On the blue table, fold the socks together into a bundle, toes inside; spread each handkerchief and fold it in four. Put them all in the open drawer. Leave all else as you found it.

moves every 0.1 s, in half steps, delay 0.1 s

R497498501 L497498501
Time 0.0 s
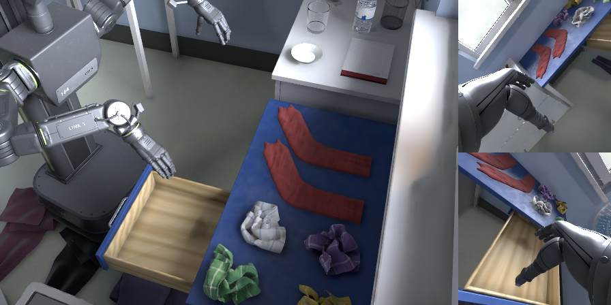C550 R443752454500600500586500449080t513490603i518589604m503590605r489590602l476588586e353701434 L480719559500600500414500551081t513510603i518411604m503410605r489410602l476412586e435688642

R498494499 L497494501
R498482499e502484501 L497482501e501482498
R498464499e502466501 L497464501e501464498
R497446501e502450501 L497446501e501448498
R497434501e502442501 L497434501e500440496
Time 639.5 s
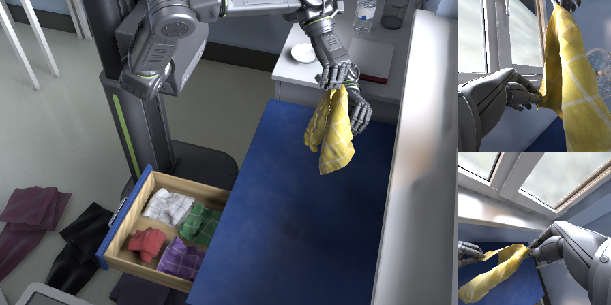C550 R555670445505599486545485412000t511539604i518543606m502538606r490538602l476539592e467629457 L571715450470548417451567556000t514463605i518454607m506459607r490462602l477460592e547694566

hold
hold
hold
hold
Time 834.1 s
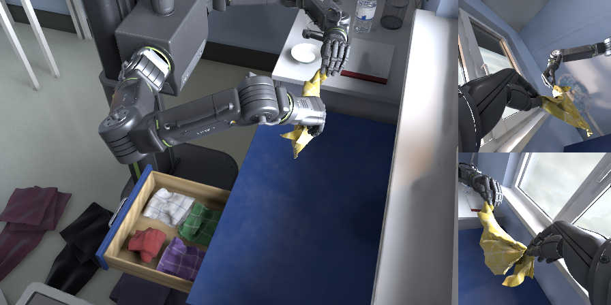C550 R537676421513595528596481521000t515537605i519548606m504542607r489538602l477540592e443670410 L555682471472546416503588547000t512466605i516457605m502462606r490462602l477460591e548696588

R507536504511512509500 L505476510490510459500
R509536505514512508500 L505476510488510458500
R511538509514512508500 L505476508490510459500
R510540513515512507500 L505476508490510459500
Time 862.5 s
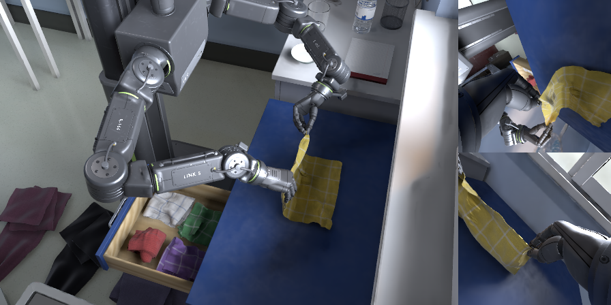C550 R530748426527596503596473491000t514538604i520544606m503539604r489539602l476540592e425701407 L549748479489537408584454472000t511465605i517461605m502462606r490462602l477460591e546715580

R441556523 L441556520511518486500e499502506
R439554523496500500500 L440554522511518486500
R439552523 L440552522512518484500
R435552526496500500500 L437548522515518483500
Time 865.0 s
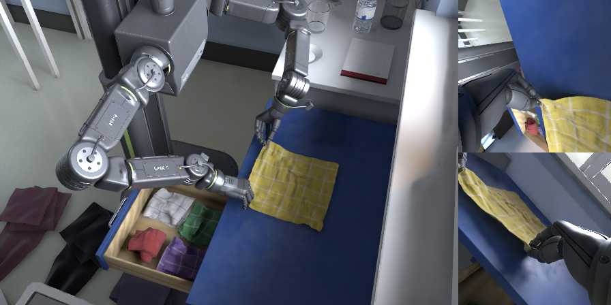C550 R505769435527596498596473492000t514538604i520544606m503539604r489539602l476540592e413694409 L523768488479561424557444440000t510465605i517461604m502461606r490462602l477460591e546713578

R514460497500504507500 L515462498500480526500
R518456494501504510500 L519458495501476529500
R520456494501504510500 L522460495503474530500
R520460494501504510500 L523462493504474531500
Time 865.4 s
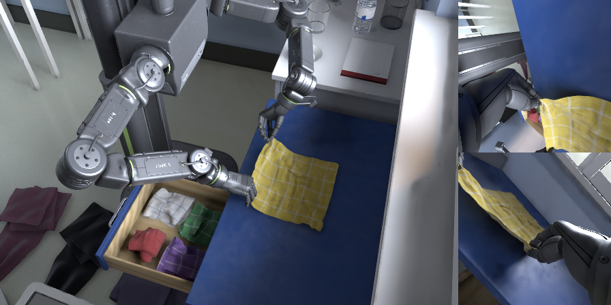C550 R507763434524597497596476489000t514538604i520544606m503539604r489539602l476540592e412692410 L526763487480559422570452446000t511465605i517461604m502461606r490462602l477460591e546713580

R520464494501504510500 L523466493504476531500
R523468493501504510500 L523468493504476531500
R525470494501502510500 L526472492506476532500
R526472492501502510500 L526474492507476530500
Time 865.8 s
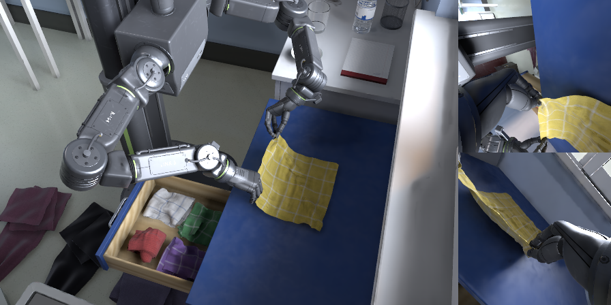C550 R510757432518598498597482487000t514538604i520544606m503539604r489539602l476540592e414693409 L530757485481558421584467456000t511465605i517461604m502462606r490462602l477460591e546714581

R529472492502502513500 L527476491509476531500
R530474490502502513500 L529478492510476530500
R531476491502502513500 L531480491512476531500
R531478491502502513500 L532480489512476531500
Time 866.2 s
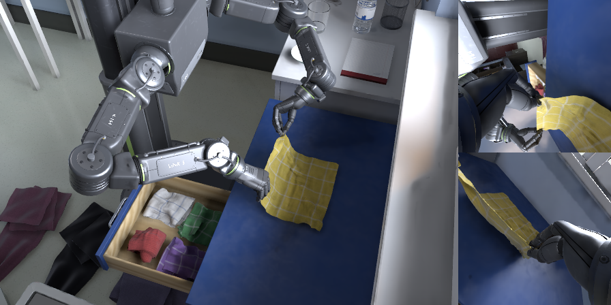C550 R515753431511599498598489486000t514538604i520544606m503539604r489539602l476540592e418696408 L534753484481558421593485467000t511465604i517460605m502462606r490462602l477460591e546715580

R533480492502502513500 L532482489512476531500
R534482490502502513500 L531484488510476530500
R534484490502502513500 L532486489510476530500
R535488489502502513500e550522495 L532488489511476528500
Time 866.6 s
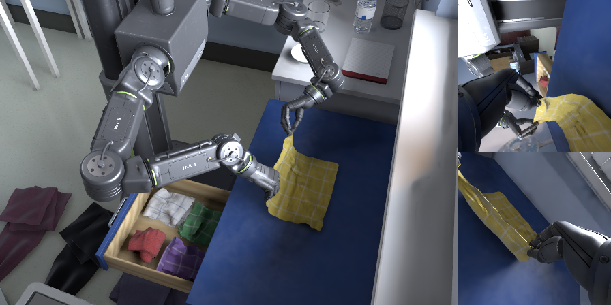C550 R520750429504600499599496484000t514538604i520544606m503539604r489539602l476540592e424701407 L540750482482561423598504480000t511465604i518460605m502462605r490462602l477460591e546715578

R534492490502502513500 L534492490513476529500
R534496490500502512500 L532496489513476529500
R534498490500502512500 L532500489514474527500
R535502489501502510500 L533504488515474526500
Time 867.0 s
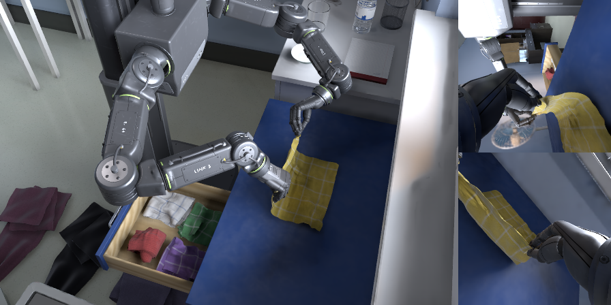C550 R525749427496600501599504483000t514538604i520544606m503539604r489539602l476540592e432704406 L545749480482563425598521494000t511465604i518460605m502462605r490462602l477460591e545716575

R535504489501502510500 L535506489518474525500
R535508489501502510500 L535506489518474525500
R535510489501502510500 L535508489518474525500
R537510490501502510500 L533510488519474523500
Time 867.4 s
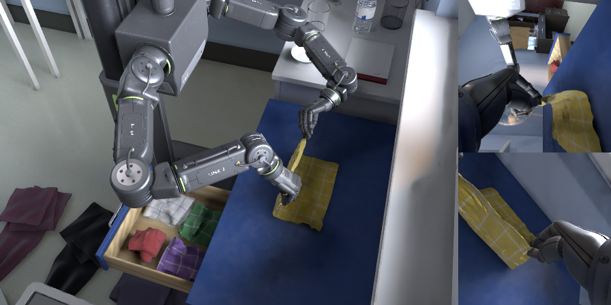C550 R531750425490600502598510482000t514538604i520544606m503539604r489539602l476540592e440708407 L551750477483567428593535511000t511464604i518460605m502462605r490462602l477460591e545717572

R537512490501502510500 L533512488520474524500
R535514489501504510500 L533512488521474523500
R534514490501504510500 L532512489521474523500
R532514489502504513500 L532514489520474521500
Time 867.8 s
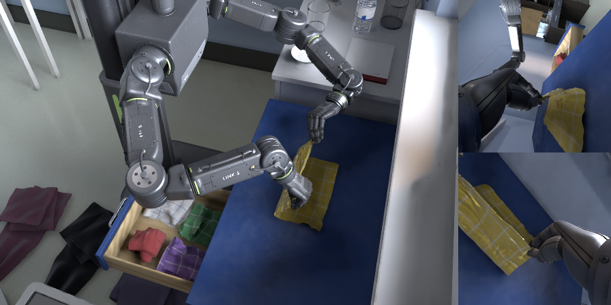C550 R537752422484599503597516481000t514538604i520544606m503539604r489539602l476540592e448710408 L557752475483573434585545528000t512464604i518459605m502463605r490462602l477460591e544717568

R532516489502502513500e554500512 L530514490520474521500
R530518490502502513500e552492511 L530516490520474521500
R529520492502504513500e548486510 L528518489518472520500
R529522492503504514500e553488514 L527522491519472519500
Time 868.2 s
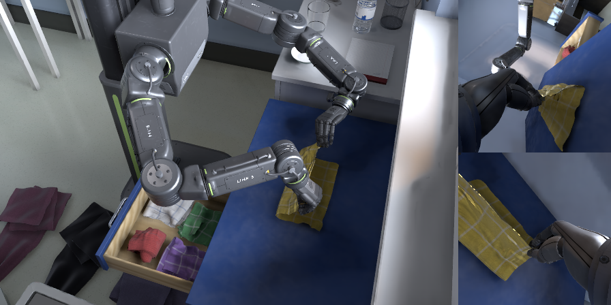C550 R542755420477597505595524480000t514538604i520544606m503539604r489539602l476540592e456711410 L563755473483578440573551545000t512464604i518459605m502463605r490462602l477460591e543717564

R529524492502504515500e552486515 L527524491520470517500
R529526492502502515500e557488518 L524526491520470517500
R528530493502502515500e556486520 L525528490521470515500
R526530492502502515500e556488523 L524528491521470515500
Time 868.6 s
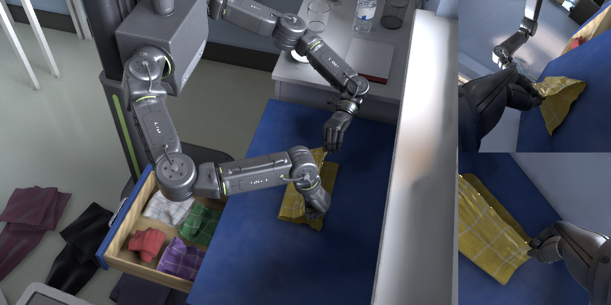C550 R547759419469595507592532479000t514538604i520544606m503539604r489539602l476540592e464709412 L567759471483583446559552562000t512464604i518459605m503463605r490462602l477460591e542717561

R526532492503502514500e560488525 L522530490522472514500
R524534491503502514500e556490527 L523532493521472511500
R523534493503500514500 L521532492521472511500
R520530494502500513500 L518528494519476507500
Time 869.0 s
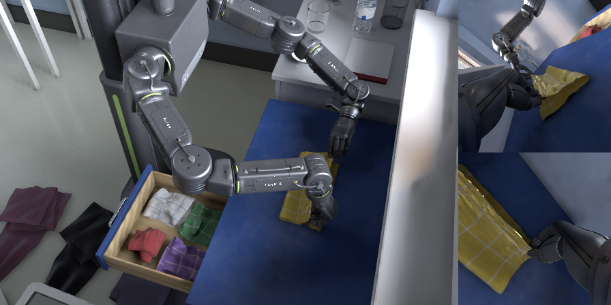C550 R551765417460591510589541479000t514538604i520544606m503539604r489539602l476540592e473707415 L572765470484588454543548577000t512464604i518458605m503463605r490462602l477460591e541718557

R514524497501500510500 L512522496516482505500
hold
R502506501 L502504501504494500500
hold
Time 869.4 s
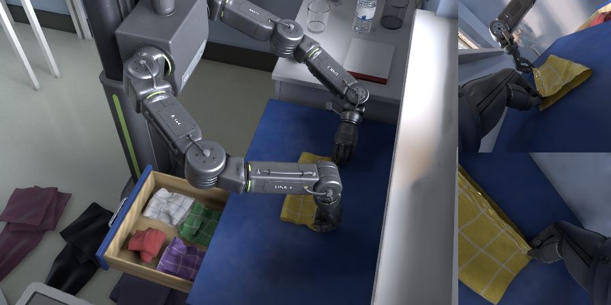C550 R554769416455588511586547479000t514538604i520544606m503539604r489539602l476540592e479708419 L575769469485591461532541585000t513464604i518458605m503464605r490462602l477460591e539718553

hold
R498498503
hold
hold
hold
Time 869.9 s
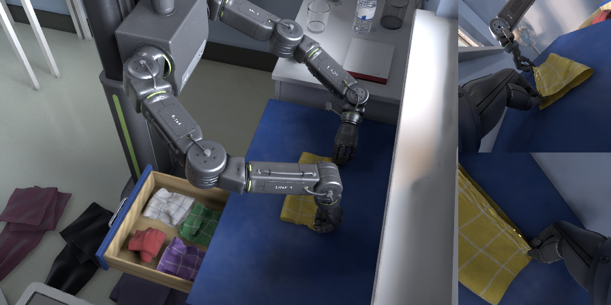C550 R554770416455588511586547479000t514538604i520544606m503539604r489539602l476540592e480708420 L575770469486591462531541586000t513464604i518458606m503464605r490462602l477460591e539718553

hold
L495496504
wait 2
L495498504
hold
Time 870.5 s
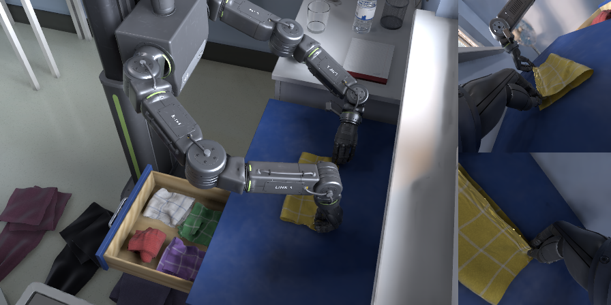C550 R554770416455588511586547479000t514538604i520544606m503539604r489539602l476540592e480708420 L575769469486591462531541586000t513464604i518458606m503464605r490462602l477460591e540718554

hold
hold
R499500502498500492500t501515493i497489496m501499499r500502500l500502500 L499500506508500498500t502483492i499512495m501502498r499498500l499498501
R500502500495500481500t500501498i498500499m500508501r500508500l498510501 L501502510515500495500t501497497i500497500m500493500r499492501l498491502
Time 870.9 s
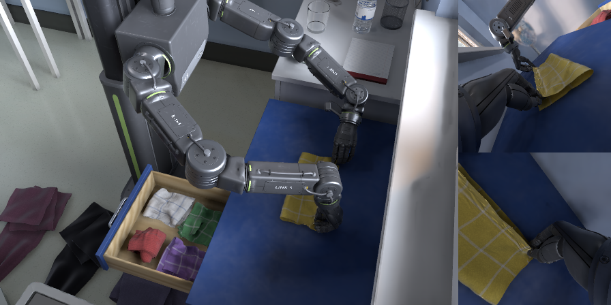C550 R554770416455589511586547479000t514538604i520545606m503539604r489539602l476540592e480708420 L574770469486591462531541586000t513464604i518458606m503464605r490462602l477460591e540718554

R500504500493500472500t499486501i498511500m500516501r499519501l499519501 L500504512521500492500t500512500i499486501m500478502r499483501l498482501
R500502500493500470500t499481501i499517500m500521502r500516500l500520500 L500502512525500490500t499518501i498482501m500481501r500483500l500482500
R501502503493500470500t499479501i499516498m500516500l501512499 L499502509527500491500t500520501i497482498m501485499r501489499l501487499
R501502503493500470500t500489500i500508499m500508500r501507499l501506499 L500500507527500491500t500511501i499491499m501492499r501491499
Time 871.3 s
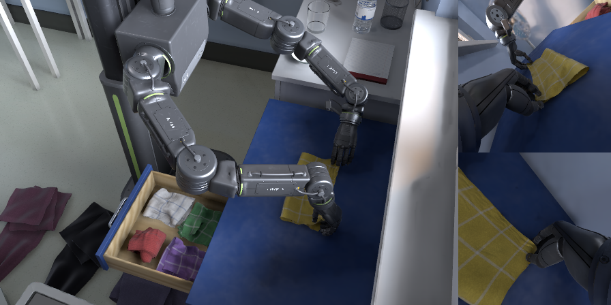C550 R555771416468594507592533478018t513525604i518556606m503556606r489555603l475558593e474709416 L575771470490596473533529590017t513475604i519445607m503445606r489446603l476443593e540715554

R501502503494500468500t500496500l501503499 L500500507527500491500t500504500i499497499l501497499
R502502501494498468500i500499500 L498500508525500490500m500498500r500496500
R502502501494498468500 L498498508525500490500
R502500501493500470500i500499500 L499498506525500490500l500499500
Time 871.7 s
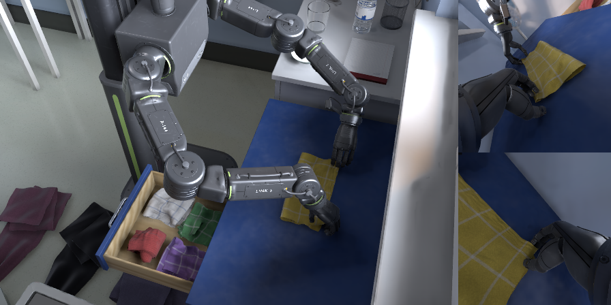C550 R556772416485599504596516477030t513518604i518561605m503561605r489560602l477562591e467710413 L576771472495599488534513593030t513482605i518440605m503440605r490439602l477439591e540711551

R501500503493500470500 L500498504525500490500
R501498503495500471500 L500498504524500491500e481496462
R503498502495500478500 L499498509518500494500
R507498500 L501498514
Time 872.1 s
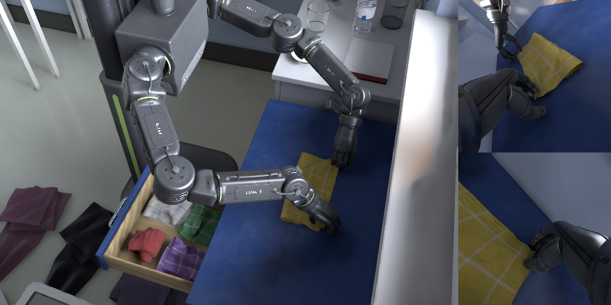C550 R557772415502600500597498477029t512518604i518560605m503561605r489560602l477562591e461711411 L576771472500600502534498594029t513482604i518440605m503440605r489439602l477438592e539708546

R511498497 L504498521
R514498497 L507498523501500498500e508508514
R513498498 L507498523
R510498499 L507498523
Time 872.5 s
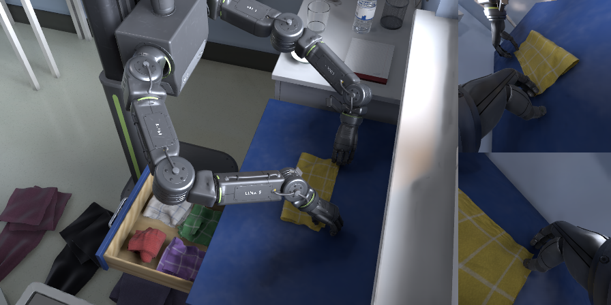C550 R559772415505600499597495477029t512518604i518560605m503561605r489560602l477562591e461712411 L577771475501600505534495594029t513482604i518440605m503440605r489439602l477438592e539708547

R510494499 L506494520
R508488498 L505488519
R506478499 L502476515
R503466499e504482498 L500464512
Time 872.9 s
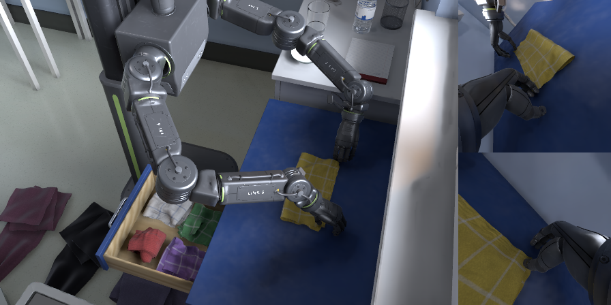C550 R561771414505600499597495477029t512518604i518560605m503561605r489560602l477562591e462712412 L579771478502600505534495594029t513482604i518440605m503440605r489439602l477438592e541709551

R499452502 L498450511
R496444502 L498444508
R495456504 L496456507
hold
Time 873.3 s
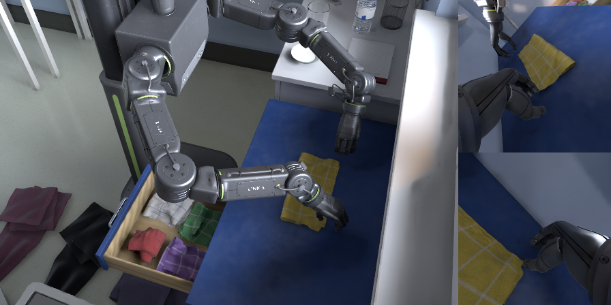C550 R561764414505600499597495477029t512518604i518560605m503561605r489560602l477562591e462709411 L579763479502600505534495594029t513482604i518440605m503440605r489439602l477438592e543704555

R498488503
hold
hold
R499498502
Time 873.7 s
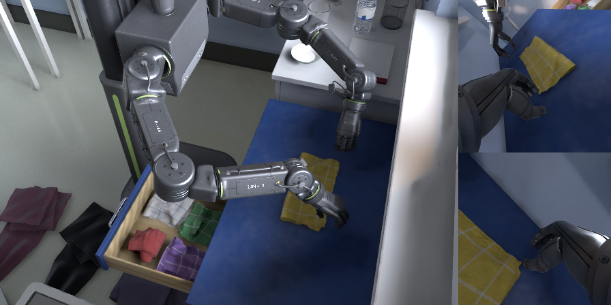C550 R561762414505600499597495477029t512518604i518560605m503561605r489560602l477562591e461708411 L579761479502600505534495594029t513482604i518440605m503440605r489439602l477438592e544702556

hold
hold
L501498503
hold
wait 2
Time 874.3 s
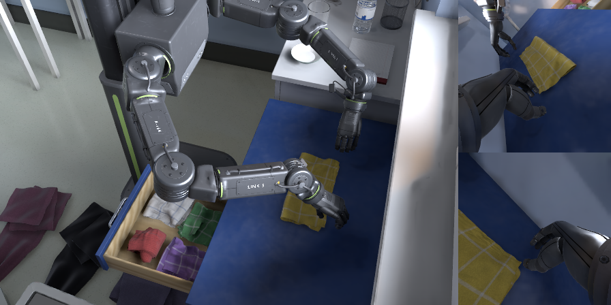C550 R561762414505600499597495477029t512518604i518560605m503561605r489560602l477562591e462708411 L579761479502600505534495594029t513482604i518440605m503440605r489439602l477438592e544703555

hold
R499496506500492500500t500494500i500506500m500506500r500506500l500505500
R500492512500482500500t500489500i500512500m500511500r500512500l500512500
R498490518500472500500t500486500i500515500m500514500r500514500l501512500
R497488524500464500500r500511500
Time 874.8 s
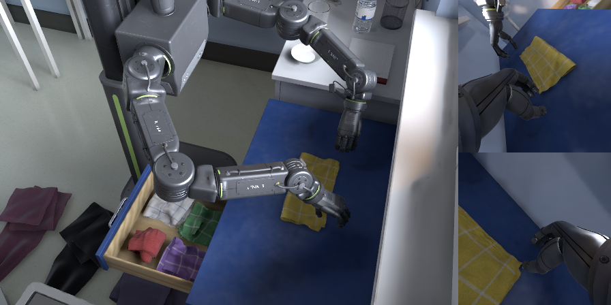C550 R561761415505600499598495482043t512511605i518568605m503568605r489568602l476571592e461708411 L579761479502600505534495594029t513482604i518440605m503440605r489439602l477438592e544703555

R497488528502460501500t500494500
R497488528502456501500r500502500l500502500
R496490530501456503500
R496492530499456502500
